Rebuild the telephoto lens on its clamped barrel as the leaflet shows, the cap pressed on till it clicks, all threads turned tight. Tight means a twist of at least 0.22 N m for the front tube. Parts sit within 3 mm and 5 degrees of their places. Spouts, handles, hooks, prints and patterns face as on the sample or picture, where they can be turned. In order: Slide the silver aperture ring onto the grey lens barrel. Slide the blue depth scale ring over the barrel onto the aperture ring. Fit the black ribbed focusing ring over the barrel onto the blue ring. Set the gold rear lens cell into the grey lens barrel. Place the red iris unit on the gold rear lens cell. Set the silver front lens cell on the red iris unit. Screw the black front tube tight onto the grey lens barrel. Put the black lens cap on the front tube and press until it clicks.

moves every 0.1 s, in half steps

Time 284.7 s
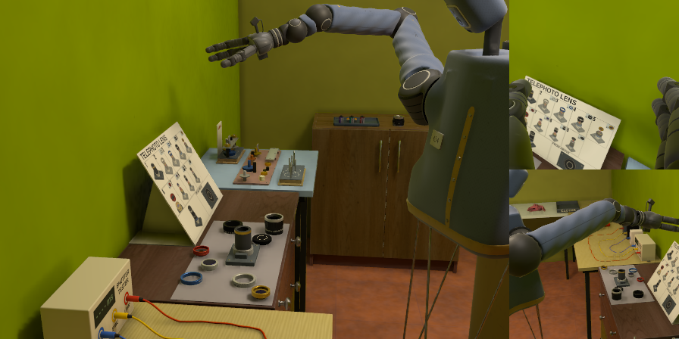C517 R469551714408529473470493595152t500408677i515590678m485590678e634529806

R504496497
hold
hold
R501498498
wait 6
B500503505
B500509518
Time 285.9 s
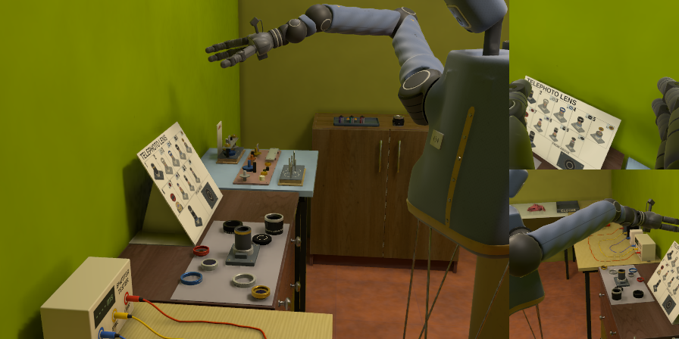C517 R468551714408529472469493595152t500408677i515590678m485590678e633529805

B499517535
B499525550
B499531561
R501496494 B498534567
B498534567
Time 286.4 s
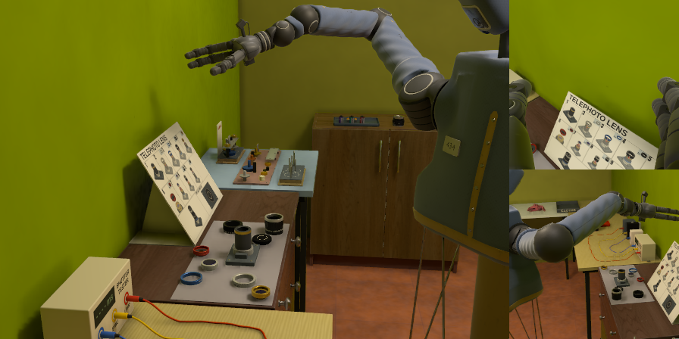C517 R460551664415529456452493588152t500408677i515590678m485590678e605529785

B498531562
B499525551
B499518536
B500509518
hold
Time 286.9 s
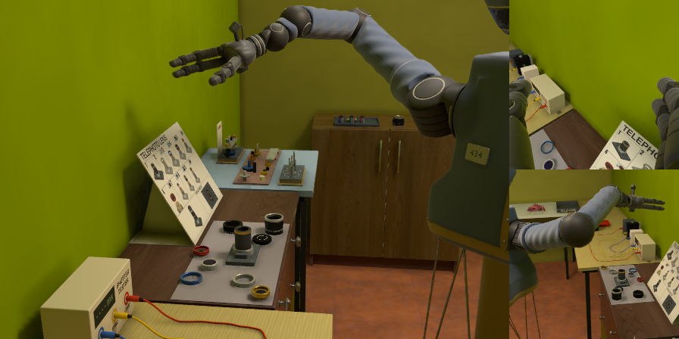C517 R460551622423529443439493579152t500408677i515590678m485590678e585529764

hold
hold
hold
R514498485504504497500t500502500i500498500m500498500
R522502477506506492500t500511500i500489500m500489500
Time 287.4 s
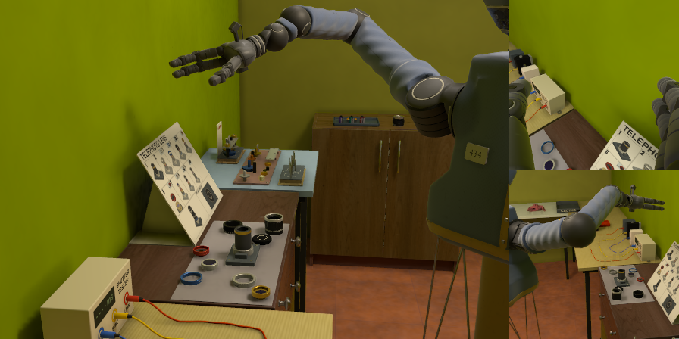C517 R461551622423530444440493580152t500409677i515590678m485590678e584528764

R529508467509508486500t500512500i500488500m500488500e460482481
R533514465508510484500t500510499i500489499m500489499e438498476
R534518463508512484500t500508499i500490499m500490499e424502469
R530518466509512486500t500506500i500489500m500489500e425496466
R529518467508510488500t500506500i500488500m500488500e437490465
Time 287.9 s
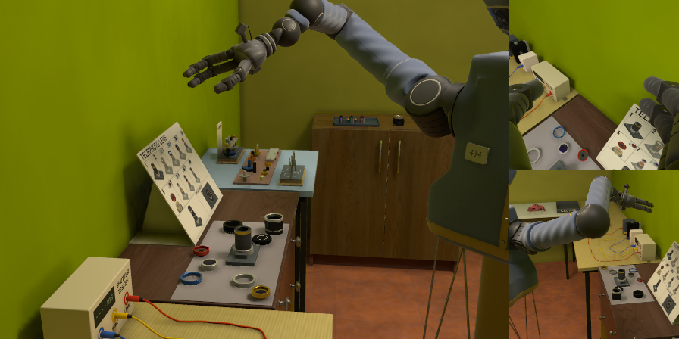C517 R468556614423543453446495584123t500425677i515571678m485571678e568524757

R527518471506508487500t500507500i500488500m500488500e450484467
R527518473505508489500t500507500i500488500m500488500e457476466
R527518473505508489500t500508500i500488500m500488500e474456463
R527524471506508487500t500508500i500488500m500488500e490434457
R531528468507508486500t500509500i500488496m500488496
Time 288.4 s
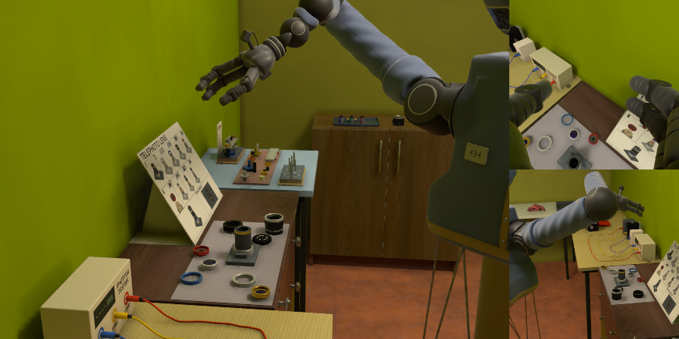C517 R474562607425553461453497588093t500436677i515552678m485552678e559510745

R532532467505510485500t500509500
R532534467505510485500t500510500i500494494m500494494
R535544464506510483500t500510500
R537552460506512478500t500511494i500499498m500499498
R539560457505514476500t500505500i500496499m500496499
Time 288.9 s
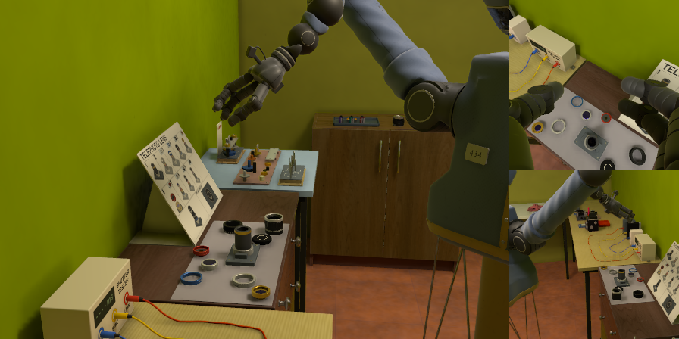C517 R482574597431566472461499592068t500452675i515542671m485542671e558484723

R542570454507516472500t500502498i500501500m500501500
R545580453506518470500t500506499i500497499m500497499
R543586452504520469500t500515496i500492498m500492498
R542588456504518469500t500501500i500499500m500499500
R539590461502518468500t500496497i500504501m500504501
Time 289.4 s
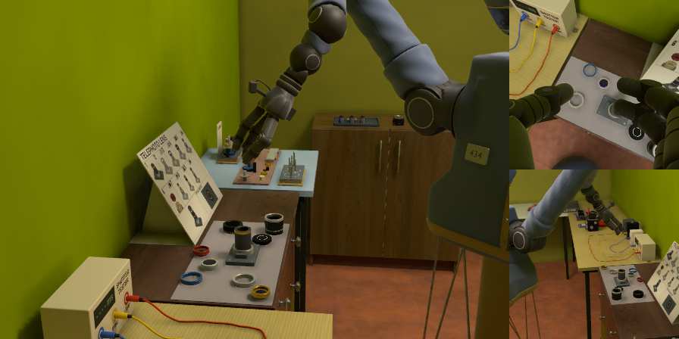C517 R492596585447583485478503598051t500463672i515536670m485536670e548467689

R536592462501518467500
R533592465498518468500
R529590467498518468500e422546451
R524576474497518470500e407576486
R519560480496518471500e405596516
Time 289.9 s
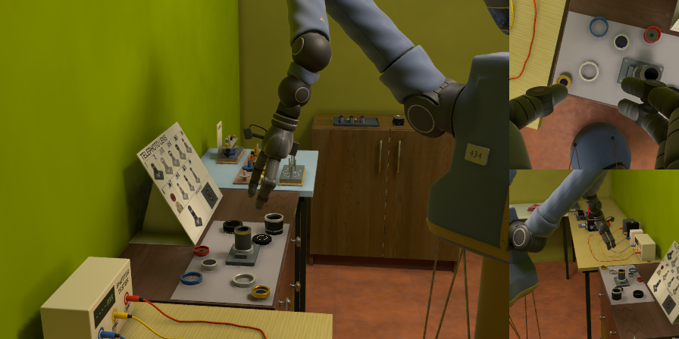C517 R500620576470595491497508600063t500456670i515542671m485542671e528475672

R512542488495514478500e426586528
R508524493496508485500e454560522
R507508495
R506502496
R505500498500500500500
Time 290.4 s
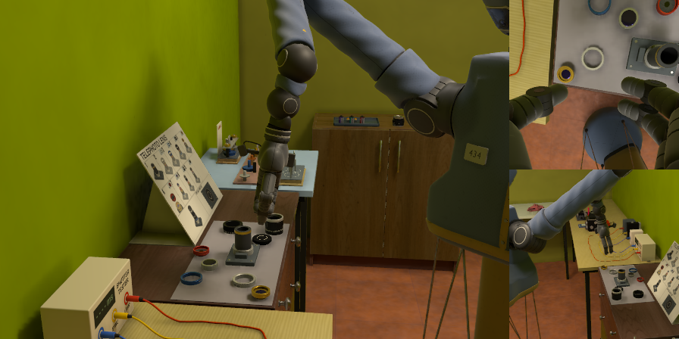C517 R502627574481598491505510599063t500456670i515542671m485542671e518487675

hold
hold
R502498501
hold
R504496500
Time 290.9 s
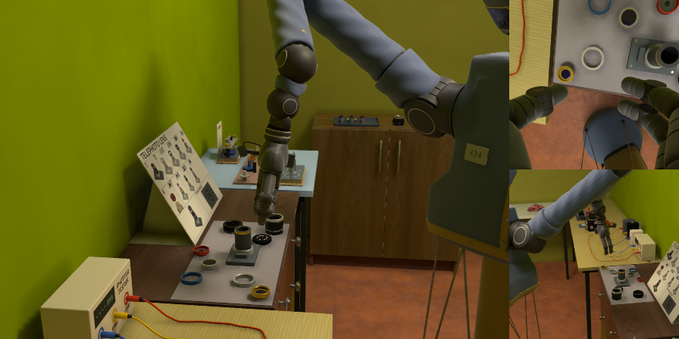C517 R502628574482598491505511599063t500456670i515542671m485542671e518487675

R505494498
hold
hold
R503498499
R497504496501500498500e484522506
R488514492502502496500e470538503
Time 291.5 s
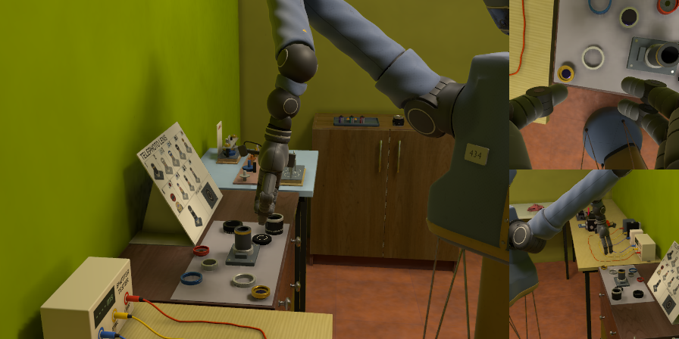C517 R502628574482598491505510599063t500456670i515542671m485542671e517488675

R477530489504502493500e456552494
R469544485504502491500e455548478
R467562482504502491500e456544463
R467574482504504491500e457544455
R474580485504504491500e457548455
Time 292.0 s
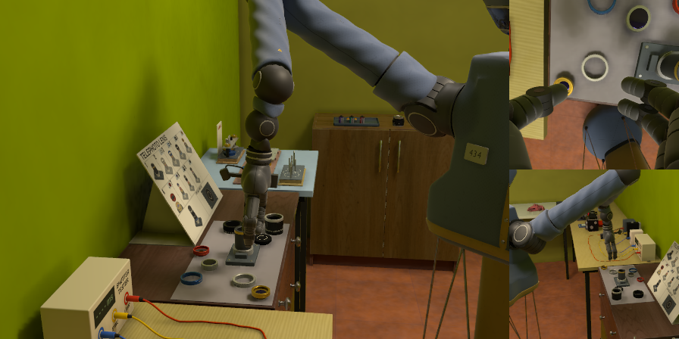C517 R493642571490599495508506599063t500456670i515542671m485542671e506499667

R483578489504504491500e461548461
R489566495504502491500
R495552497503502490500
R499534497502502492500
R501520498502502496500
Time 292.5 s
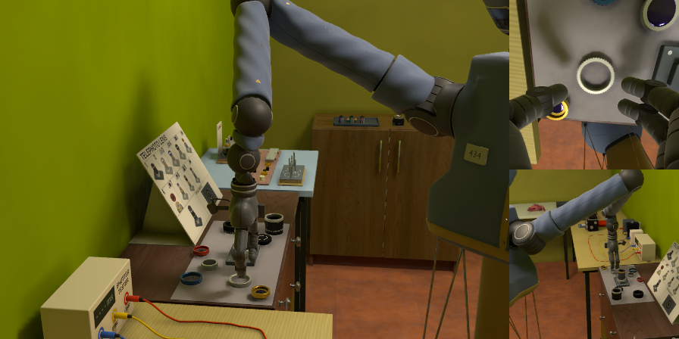C517 R490659570499600499511501599063t500456670i515542671m485542671e499508659

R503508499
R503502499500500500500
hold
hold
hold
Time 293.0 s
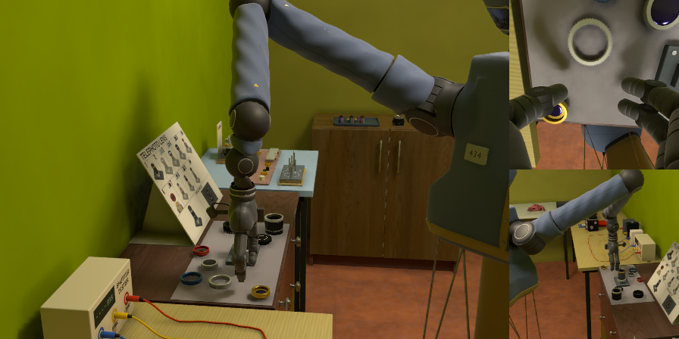C517 R490660569500600499512501599063t500456670i515542671m485542671e498509658

R496490498500506500500
R487486498500510500500
R468484498500516500500
R451488496500522500500
R447496494500524500500
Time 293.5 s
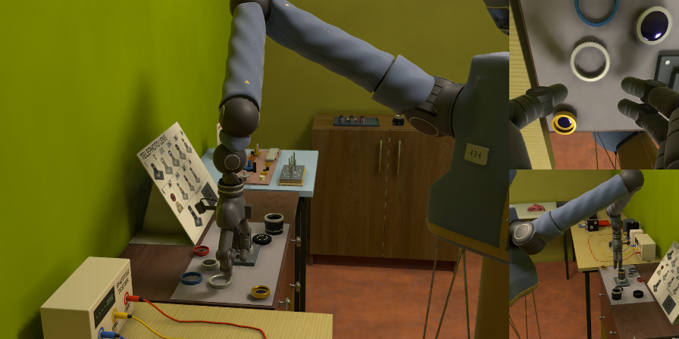C517 R482658569500600499525501597063t500456670i515542671m485542671e498509658

R453504495500524500500
R469506496502520501500
R484506497501514503500
R496504498499506502500
R500502500
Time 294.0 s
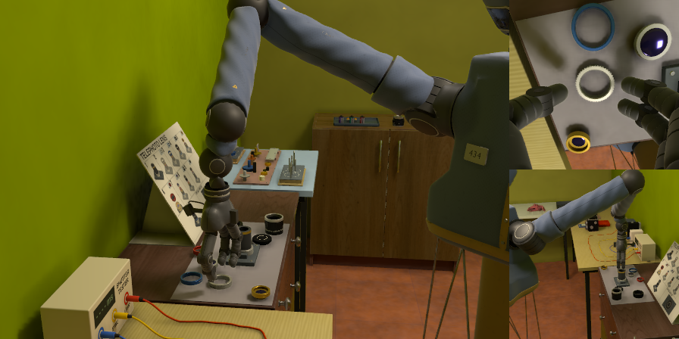C517 R475660569500600499537501593063t500456670i515542671m485542671e497511657

hold
hold
hold
R504506500e493514501
R504514500e489520495
R503520499e489520495
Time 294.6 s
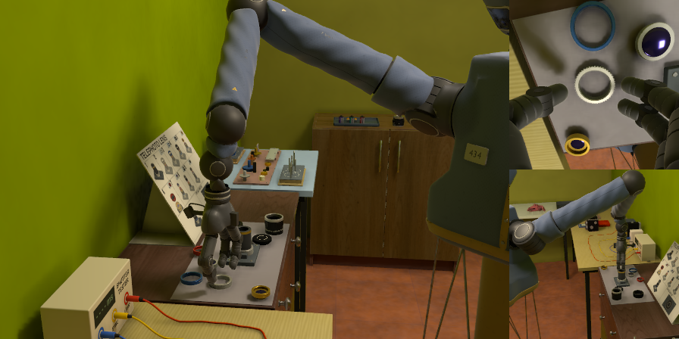C517 R476662569500600499537501593063t500456670i515542671m485542671e496513657

R503520499t500502498i500499498m500499498e491518491
R504520502t500504499i500498500m500498500e491518491
R503514499t500502498i500497496m500497496e492516494
R503510499t500501500i500499500m500499500
R503510499t500502500i500498500m500498500
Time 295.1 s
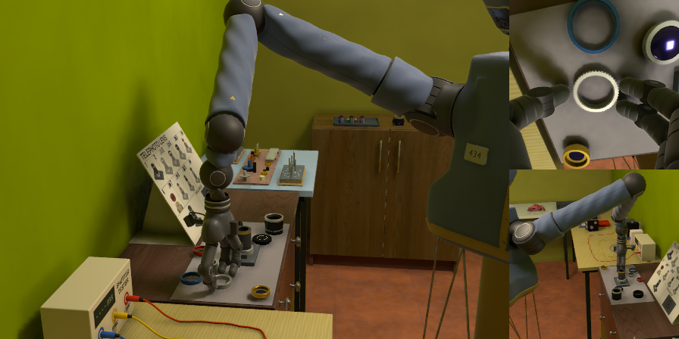C517 R476667569500600499537501593057t500459668i515539669m485539669e494516655

R502508501t500502496i500498495m500498495
R504508502t500502498i500500499m500500499
R504508502t500502500i500499499m500499499
R504506502t500503500i500498500m500498500
R504508502503500499500t500505500i500496499m500496499
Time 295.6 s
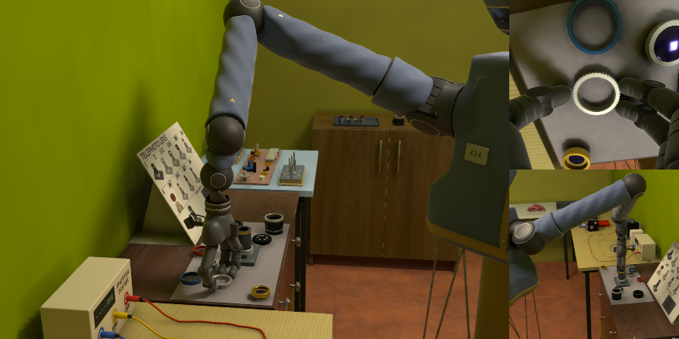C517 R475668568499600499537502593053t500462666i515537667m485537667e494517655

R504510502t500504499i500496498m500496498
Rt500503499m500497498
hold
Rt500503499i500498498
hold
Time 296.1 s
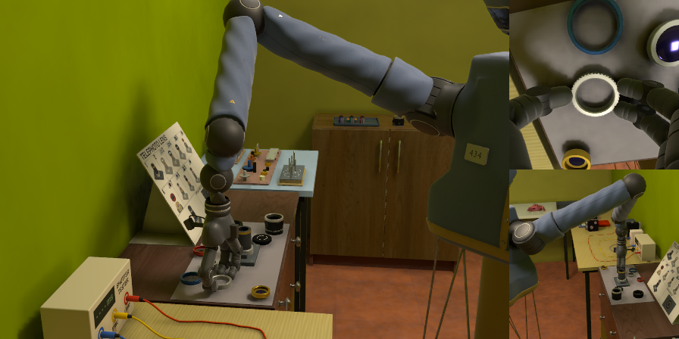C517 R475669568500600499537501593049t500463663i515535665m485535665e494517655

R505502503m500498498
R505492503
R505478504t500504499i500498499
R505456512t500504498i500497498
R509438522m500497499
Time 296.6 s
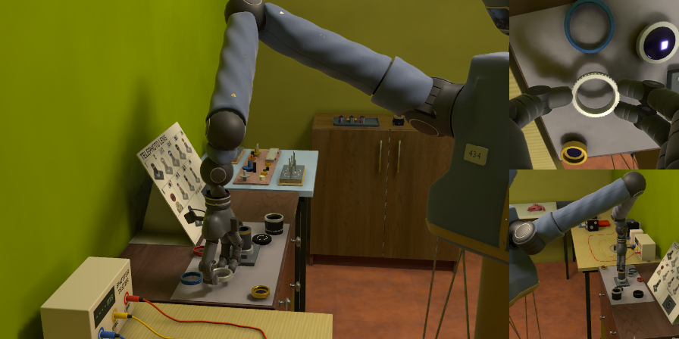C517 R476664570500600500537500593049t500464663i515535664m485535664e495514657

R517428544m500497498e524474565
R523428567e529480587
R527436582t500504498e531486600
R528448589
R530462593
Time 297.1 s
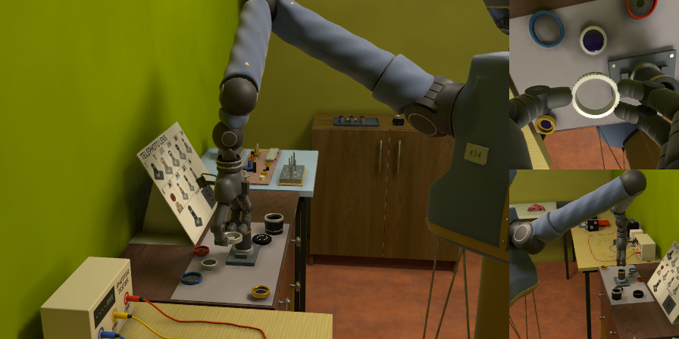C517 R482648589500600499537501593048t500464662i515535663m485535663e504509680

R530474593
R528488580
R522498564
R516502545
R511502528e505522531
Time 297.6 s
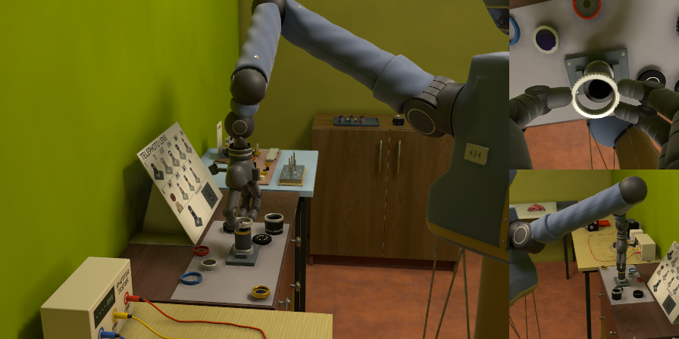C517 R488647606500600499537501593048t500464662i515535663m485535663e512512701

R507502512502500501500
R505502504
hold
hold
hold
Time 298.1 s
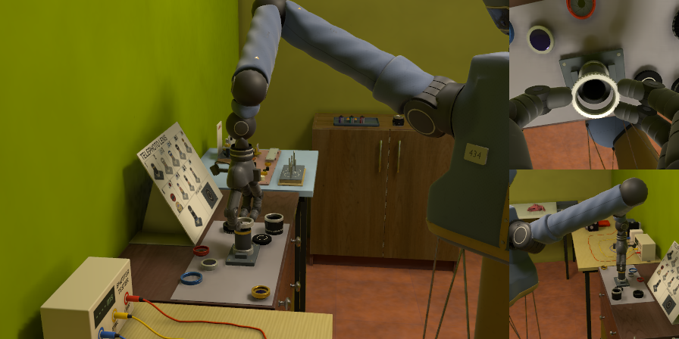C517 R489647607500600500537500593048t500464662i515535663m485535663e512514702

R503502499504500502500
R502506496505500503500t500504498i500496498
R502506496
R503506499
R504506502
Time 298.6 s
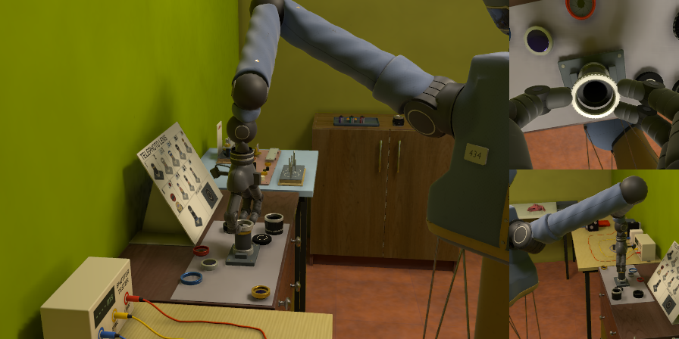C517 R489650607499600502537498593048t500464661i515535662m485535663e511513699

R502508501
R503512499
R503516499
R503520499
R503524499
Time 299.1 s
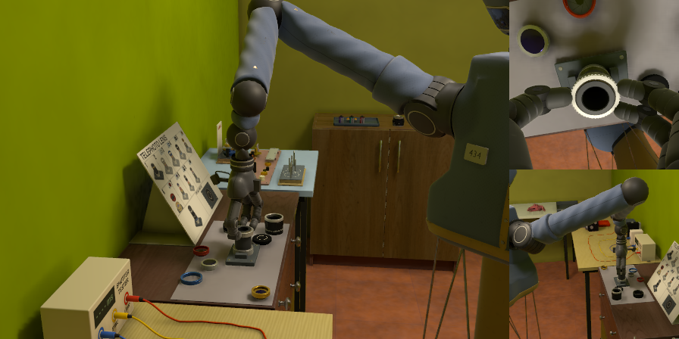C517 R489654607499600502537498593048t500464661i515535662m485535663e509514698

R503528499
R503528499
R503524499
R503522499
R503516499
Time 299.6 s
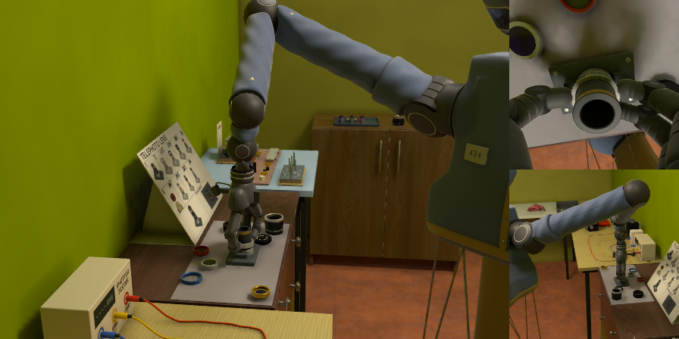C517 R489662607499600502537498593048t500464661i515535662m485535663e506517695

R502510501
hold
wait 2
Rt500502499i500498499m500498499
R503496499t500501500i500499500m500499500
R503494499t500498503i500501503m500502503
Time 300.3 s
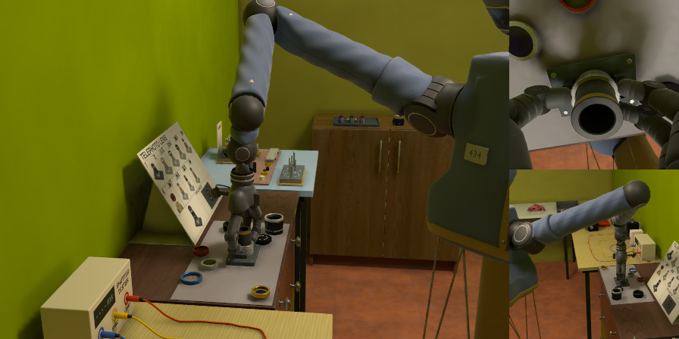C517 R489663607499600502537498593050t500463661i515535663m485535663e506518695

R503490499t500498504i500503505m500503505
R503480499t500498505i500503505m500503505
R504466500t500499503i500501502m500501502
R504448500t500499501i500501501
R503436499t500499499m500501500e519484520
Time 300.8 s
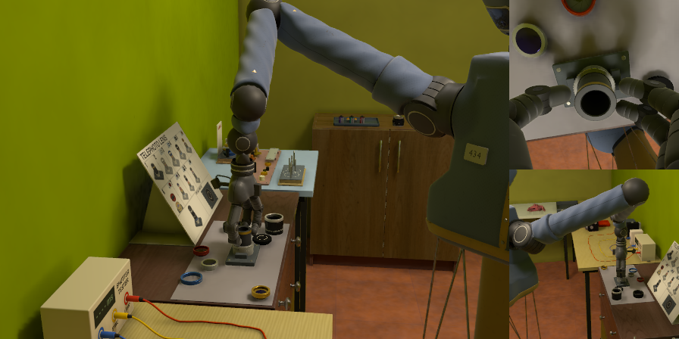C517 R489655607499600502537499593055t500461666i515539668m485538668e508515697

R496434494500496500500i500501500m500501500e518480513
R489440486500488500500t500500498i500499498m500500498e512478497
R474458467500478500500t500502498i500499500m500499500e499476470
R458480449500472500500t500500499i500501500m500501500e486480446
R447502436500468500500i500500499m500500499e473488427
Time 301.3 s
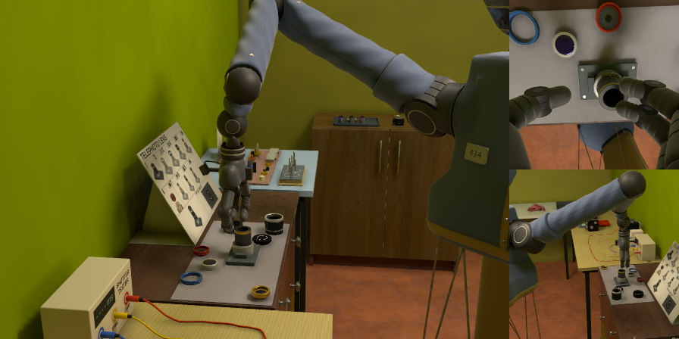C517 R481645599499600502521499598055t500461664i515539667m485539667e510508692

R441516429498466499500t500499500
R441528429498466499500
R441536429498466499500i500500499
R444538433497466501500
R447540439497466501500
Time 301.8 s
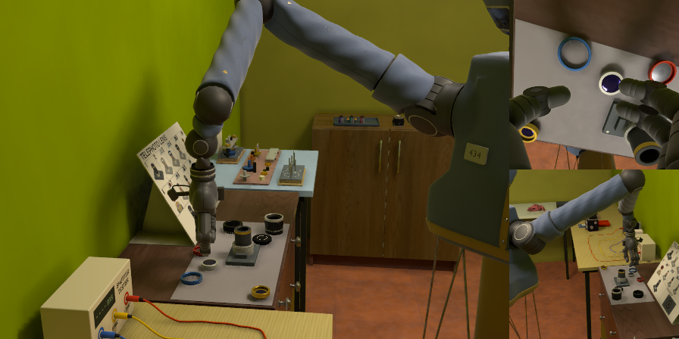C517 R465654582500600501490499599055t500461664i515538665m485538666e501507668

R459536451497466501500e475526441
R469532463496466500500
R481522475496472500500
R489514486497480501500
R496506494499490502500
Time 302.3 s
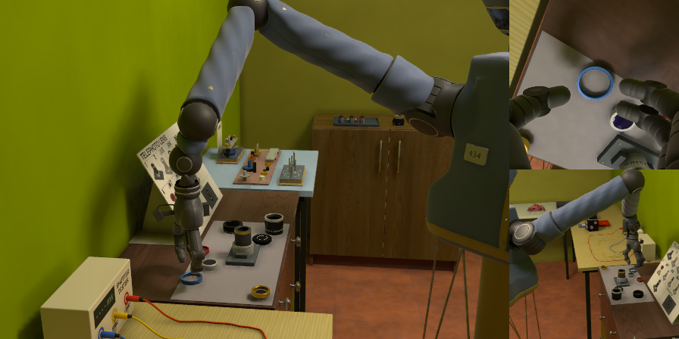C517 R458661574500600500466500594055t500460664i515538665m485538666e497511657

R501504498
R502500501500500500500
hold
hold
hold
R504504500
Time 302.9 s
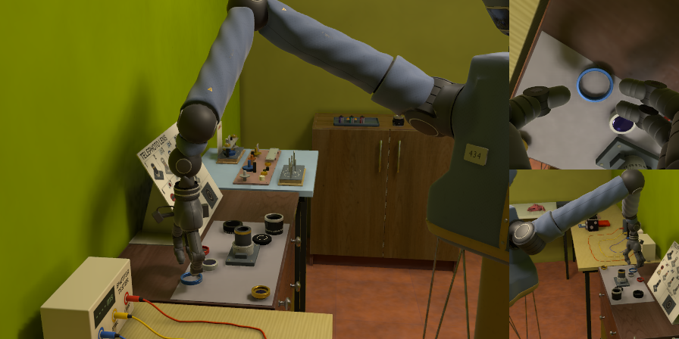C517 R457661574500600500465500594055t500460664i515538665m485538666e497511656

R504512502
R504518502
R502520501t500501499
R503518499t500503500i500498500m500498500
R503516499t500501498i500497495m500497495
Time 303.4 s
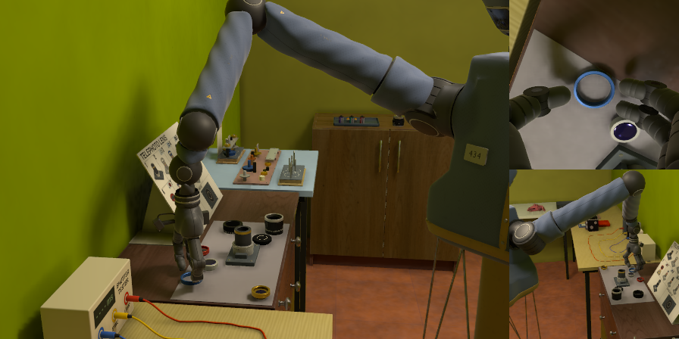C517 R458666574500600500465500594054t500461664i515538665m485538666e495514655

R503512499t500502498i500499500m500499500
R502510501t500503499i500498500m500498500
R502504501t500503496i500497497m500496497
R503502499m500496496
Rt500502498
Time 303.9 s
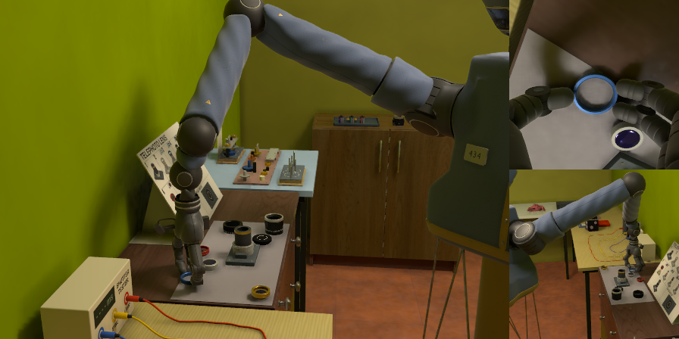C517 R458669575500600500465500594045t500465659i515533661m485533661e494515654

Rt500500501i500500501m500501501
Rt500500502
Rt500502498i500498499m500498498
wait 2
Rt500504500i500496499m500497500
Rt500504500m500497500
R502492501t500505500i500495499
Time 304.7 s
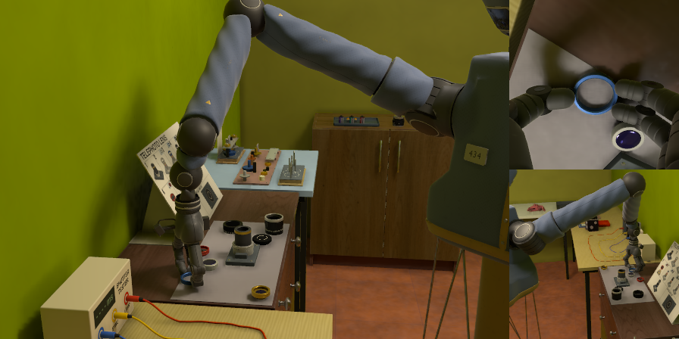C517 R458669574500600500465500594043t500467659i515532660m485532660e494515654

R502482501t500505499m500496499
R508464506t500506498i500494498
R517444515m500495499e514478531
R531432533e521474553
R546430551t500507497i500493497e528472574
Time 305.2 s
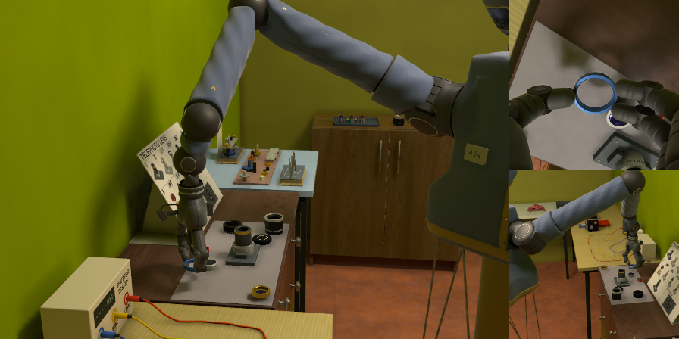C517 R461659578500600499465501594043t500467659i515532660m485532661e498510661

R561440567
R569448574t500508497i500492497m500494498
R571460579
R572470580t500510496i500491497m500493498e533502596
R569480574e530512590
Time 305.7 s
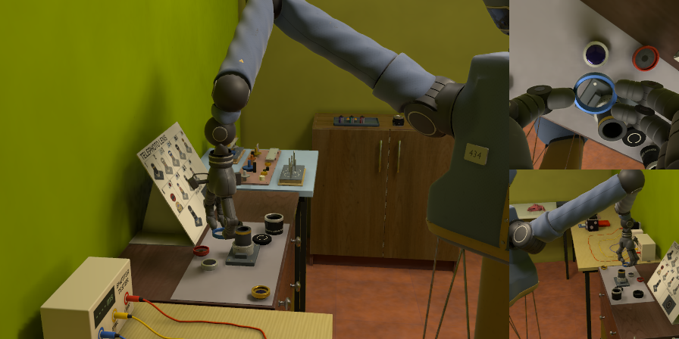C517 R478647596499600499465501594042t500467659i515532660m485532661e509505686

R558488564503500499500
R545494549
R532496531
R518498518
R508500506
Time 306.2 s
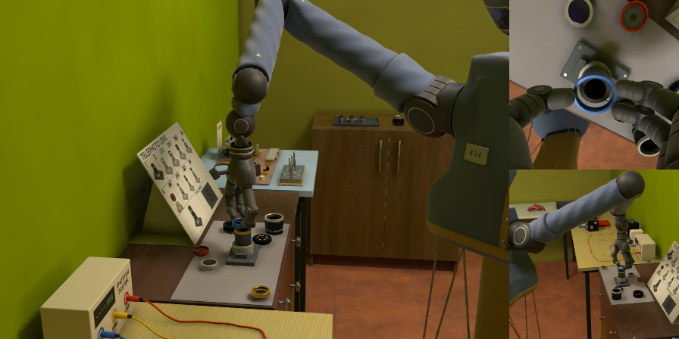C517 R489646607500600499465501594042t500467659i515532660m485532661e515507699

R504502502
hold
hold
hold
R503496499501500494500
R501498498499500488500
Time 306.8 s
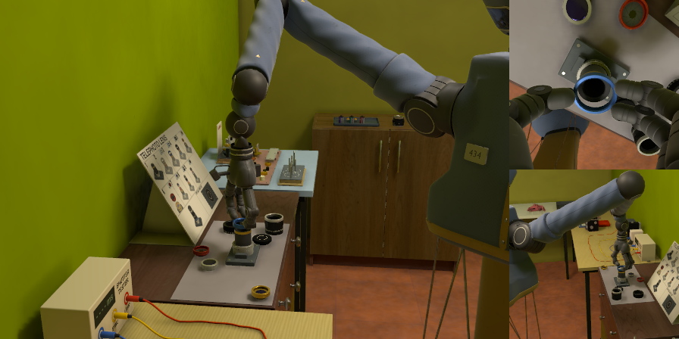C517 R489647607502600500465501594042t500467659i515532660m485532661e514507699

R501502498500500491500
R501504498
R503504499
R504506500
R504508500
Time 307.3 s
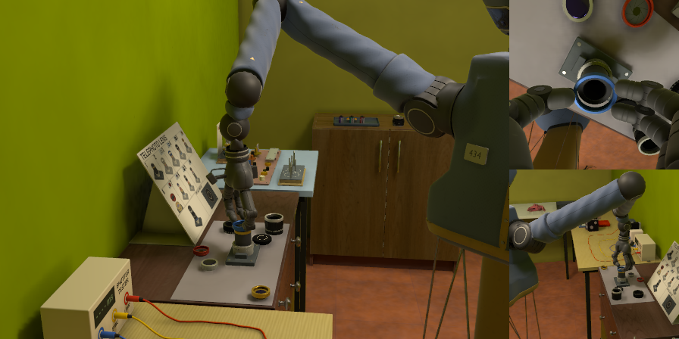C517 R489648607506600500465502594042t500467659i515532660m485532661e513508698

R503508499
R503510499
R503516499
R503522499
R503526499
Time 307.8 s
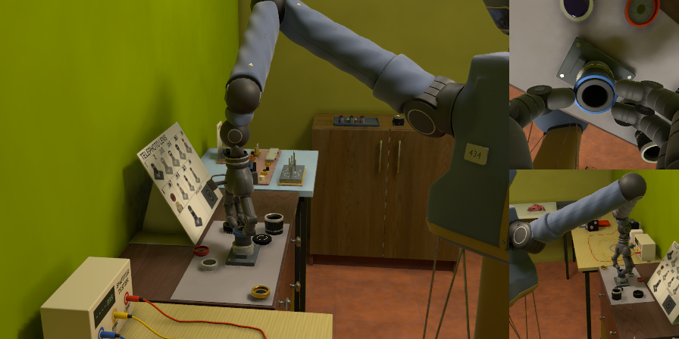C517 R489653607506600500465502594042t500467659i515532660m485532661e511510697

R503526499
R503524499
R503518499
R502510501
R502502501498500499500
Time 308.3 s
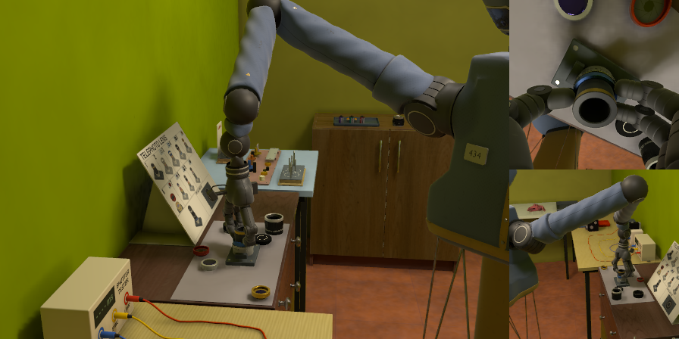C517 R489659607506600500465502594042t500467659i515532660m485532661e509513695

hold
hold
Rt500508497i500493498m500495499
R503496499t500503499i500497499m500498500
R504494500t500499500i500501500m500501500
R504490500
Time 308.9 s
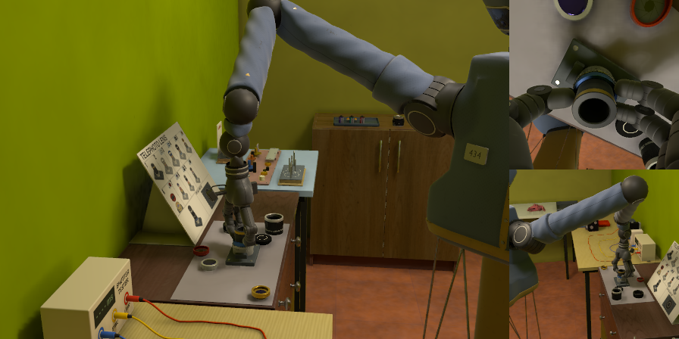C517 R489659607506600499465503594043t500467659i515532660m485532661e509513696

R503480499t500498500i500502500m500502500
R503468499t500495502i500506506m500506504e507496512
R502448501t500493509i500510513m500510512e515490519
R501436507502502501500t500492511m500508510e522484524
R498440523501508503500i500504506m500505506e528490538
